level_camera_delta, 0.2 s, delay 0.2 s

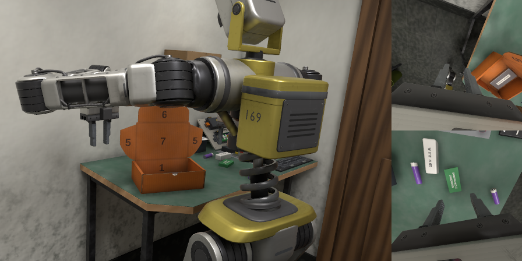R 171 347 1388, -1 100 0, 91 1 -42, 63. L -286 280 1011, 2 100 0, 67 -1 75, 36. Base. Camera 1257, 2 21 98, 100 -8 0

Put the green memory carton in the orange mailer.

R503534525501505500500 B500500500
